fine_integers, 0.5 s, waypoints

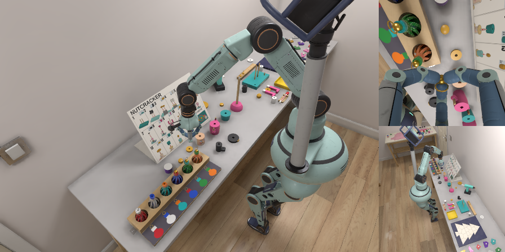R 350 352 144, 0 0 -100, 68 -73 0, 8, tips 0 -12 132, 10 6 132, -10 6 132. Base. Camera -176 910 970, 49 -52 -70, -77 -64 -6
35011,35155,14437,29199,11513,-31,754,0,-1195,13153,1008,570,13170,-1034,565,13172,0,0,0

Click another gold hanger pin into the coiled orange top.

33318,43317,14970,24302,20006,6,0,0,-488,12655,1,-114,12369,-9,18,12393,0,-2,0
